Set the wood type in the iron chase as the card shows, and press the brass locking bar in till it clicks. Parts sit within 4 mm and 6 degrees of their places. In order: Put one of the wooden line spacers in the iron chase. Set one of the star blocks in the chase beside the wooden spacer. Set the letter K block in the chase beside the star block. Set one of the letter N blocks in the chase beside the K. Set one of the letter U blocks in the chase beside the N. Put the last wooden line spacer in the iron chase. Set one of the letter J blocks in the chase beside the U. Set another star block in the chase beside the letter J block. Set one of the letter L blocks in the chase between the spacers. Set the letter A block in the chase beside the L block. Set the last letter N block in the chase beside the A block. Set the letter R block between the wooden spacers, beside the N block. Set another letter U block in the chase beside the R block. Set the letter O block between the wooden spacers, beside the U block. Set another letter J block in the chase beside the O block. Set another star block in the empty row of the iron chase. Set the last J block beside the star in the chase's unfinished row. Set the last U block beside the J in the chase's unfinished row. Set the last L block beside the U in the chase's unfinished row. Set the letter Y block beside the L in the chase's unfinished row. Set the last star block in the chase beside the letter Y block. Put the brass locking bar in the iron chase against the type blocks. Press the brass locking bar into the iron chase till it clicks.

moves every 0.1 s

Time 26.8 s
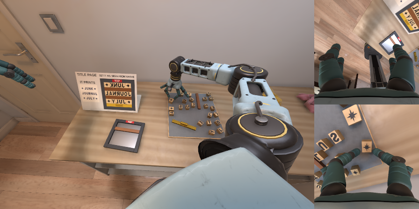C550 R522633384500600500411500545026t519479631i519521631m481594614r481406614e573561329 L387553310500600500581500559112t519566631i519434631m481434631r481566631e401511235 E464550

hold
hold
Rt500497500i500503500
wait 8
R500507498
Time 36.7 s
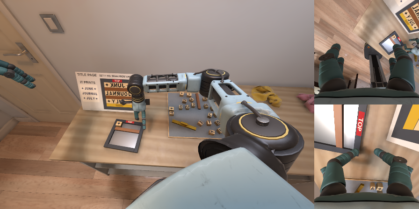C550 R476632345499600500491500600032t519476631i519524631m481594614r481406614e552568335 L387553309500600500581500559112t519566631i519434631m481434631r481566631e401511235 E464550

R563500522500485499500
R563500524500485499500
R562500525500486499500
R561500526500486499500
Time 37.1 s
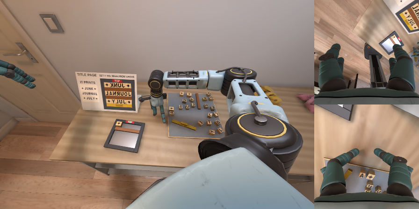C550 R498632353499600500473500596032t519476631i519524631m481594614r481406614e570564330 L387553310500600500581500559112t519566631i519434631m481434631r481566631e401511235 E464550

R560500527500485499500
R559500528500485499500
R559500528500485499500
R558500529500485500500
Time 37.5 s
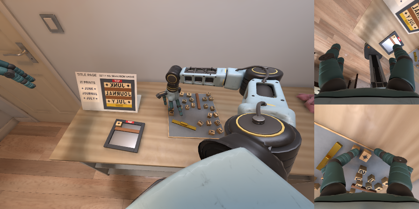C550 R516633362500600500458500591032t519476631i519524631m481594614r481406614e582559324 L387553310500600500581500559112t519566631i519434631m481434631r481566631e401511235 E464550

R559499530500486500500
R558499531500486500500
R557499531501485499500
R555499531501485499500
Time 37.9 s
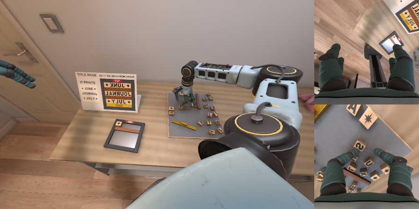C550 R538633374499600499441500581032t519476631i519524631m481594614r481406614e588555319 L387553310500600500581500559112t519566631i519434631m481434631r481566631e401511235 E464550

R552500529501486499500
R546500525501488499500
R535499519501491499500
R525499513501494499500
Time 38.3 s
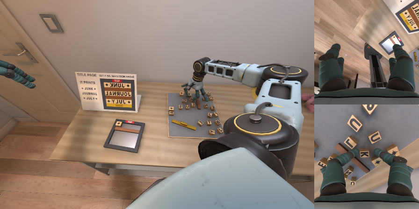C550 R555633383500600500430500571032t519476631i519524631m481594614r481406614e589555318 L386553310500600500581500559112t519566631i519434631m481434631r481566631e401511235 E464550

R514499507
R506499503500498500500
hold
hold
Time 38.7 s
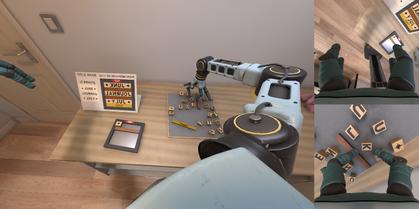C550 R558633386500600500427500569032t519476631i519524631m481594614r481406614e589555319 L386553310500600500581500559112t519566631i519434631m481434631r481566631e401511235 E464550

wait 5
R499499498
hold
hold
hold
R499506498
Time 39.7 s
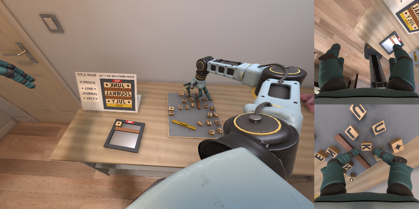C550 R558633386500600500427500569032t519476631i519524631m481594614r481406614e589555319 L386553310500600500581500559112t519566631i519434631m481434631r481566631e401511235 E464550

R499514498
R499518498
R499516498
R500510498
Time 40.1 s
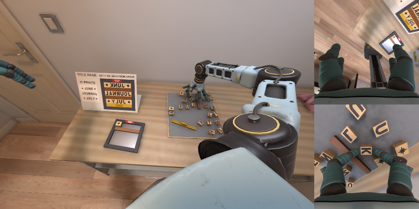C550 R558639385500600499427500569032t519476631i519524631m481594614r481406614e588557320 L386553310500600500581500559112t519566631i519434631m481434631r481566631e401511235 E464550

hold
hold
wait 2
Rt500506500i500494500
hold
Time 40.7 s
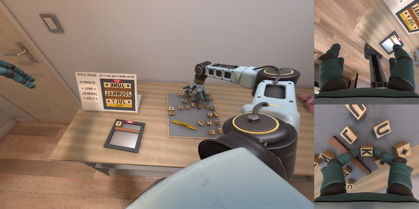C550 R558640385500600500427500569029t519478631i519523631m481594614r481406614e587557320 L386553310500600500581500559112t519566631i519434631m481434631r481566631e401511235 E464550

hold
Ri500497500
Rt500503500i500495500
Rt500504500i500493499
Rt500505500i500492498
Rt500506499i500491497
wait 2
R499490499
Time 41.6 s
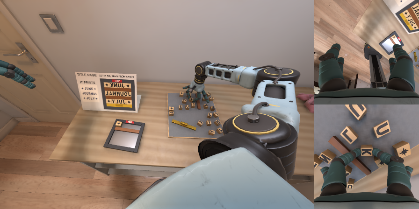C550 R558640385500600500427500569022t519481632i519519632m481594614r481406614e587557320 L387553310500600500581500559112t519566631i519434631m481434631r481566631e401511235 E464550

R498481497
R491474489501494500500
R482473477500488500500
R471480465500480500500
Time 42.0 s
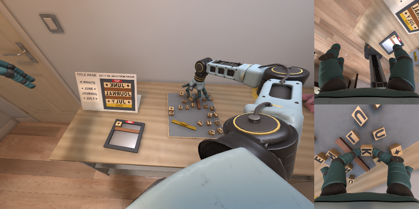C550 R556634383500600500425500566022t519481632i519519632m481594614r481406614e590554317 L386553309500600500581500559112t519566631i519434631m481434631r481566631e401511235 E464550

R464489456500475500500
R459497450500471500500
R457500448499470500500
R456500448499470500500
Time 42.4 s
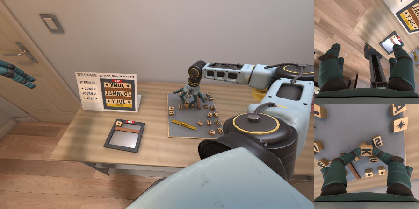C550 R542630367500600501407500537022t519481632i519519632m481594614r481406614e593551314 L386553310500600500581500559112t519566631i519434631m481434631r481566631e401512235 E464550

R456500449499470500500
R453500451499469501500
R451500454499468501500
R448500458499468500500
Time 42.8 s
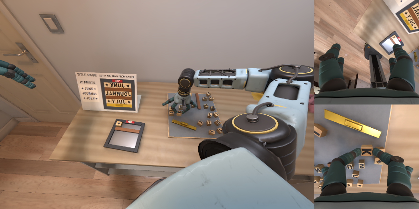C550 R526630351500600501400500501022t519481632i519519632m481594614r481406614e591553316 L387553310500600500581500559112t519566631i519434631m481434631r481566631e401512235 E464550

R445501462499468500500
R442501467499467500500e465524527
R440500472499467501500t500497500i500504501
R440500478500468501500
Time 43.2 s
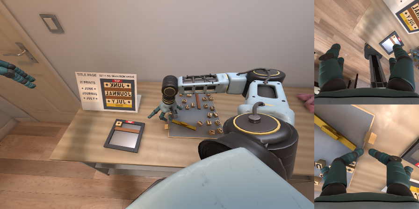C550 R509631340500600500405500467009t519486631i519512629m481594614r481406614e580561325 L387553310500600500581501559112t519566631i519434631m481434631r481566631e401511235 E464550

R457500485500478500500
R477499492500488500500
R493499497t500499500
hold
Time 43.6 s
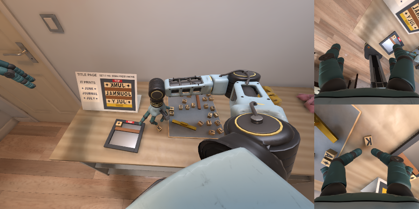C550 R496631335501600500417500445019t519482631i519517631m481594614r481406614e572566329 L387553310500600500581500559112t519566631i519434631m481434631r481566631e401511235 E464550

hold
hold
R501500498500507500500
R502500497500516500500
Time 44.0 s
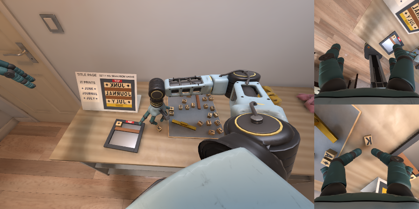C550 R496631336500600500416500446020t519482631i519518631m481594614r481406614e571566329 L387553310500600500581500559112t519566631i519434631m481434631r481566631e401511235 E464550

R505500496500529500500
R507500495500540500500
R508501494500548500500
R509501494500551500500
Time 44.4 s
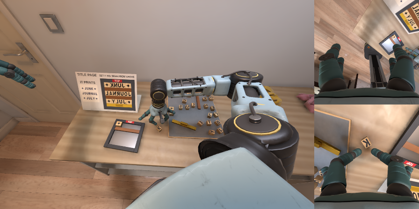C550 R498631334500600500401500486020t519482631i519518631m481594614r481406614e573566328 L387553310500600500581500559112t519566631i519434631m481434631r481566631e401511235 E464550

R509502494500553500500
R509503494500553500500
R508503494500549500500
R507502495500542500500
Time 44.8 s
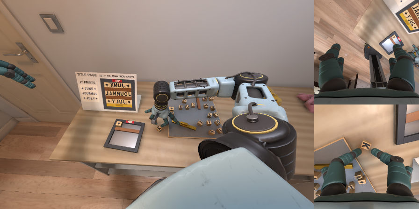C550 R501632333500600500411500546020t519482631i519518631m481594614r481406614e576566326 L387553310500600500581500559112t519566631i519434631m481434631r481566631e401511235 E464550

R505501496500532500500
R504501496500523500500
R502501497500513500500
R501500498500506500500
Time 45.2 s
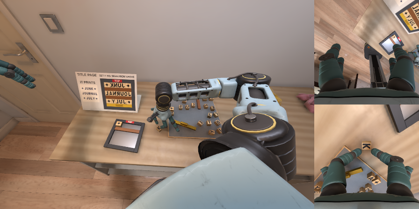C550 R502633332500600500431500572020t519482631i519518631m481594614r481406614e578566326 L387553310500600500581500559112t519566631i519434631m481434631r481566631e401511235 E464550

hold
hold
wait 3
Rt500494500i500506500
hold
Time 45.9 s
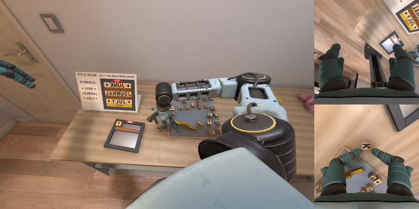C550 R502633332500600500432500573026t519479631i519520631m481594614r481406614e578566326 L387553310500600500581500559112t519566631i519434631m481434631r481566631e401511235 E464550

Ri500505500
hold
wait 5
R500506499500499500500
R500512500500498500500
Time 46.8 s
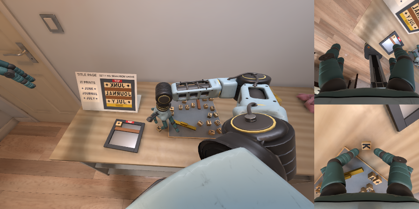C550 R502633332500600500431500573032t519476631i519524631m481594614r481406614e578566326 L387553310500600500581500559112t519566631i519434631m481434631r481566631e401511235 E464550

R501518500
R501519499501498500500
R500517498e496502502
R500513498e496502502
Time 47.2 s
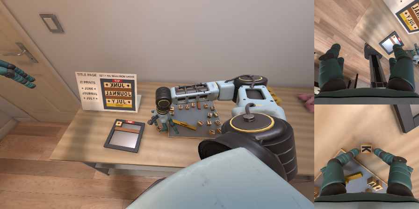C550 R503640332500600500430500571032t519476631i519524631m481594614r481406614e577568325 L387553310500600500581500559112t519566631i519434631m481434631r481566631e401511235 E464550

R500507499
hold
hold
hold
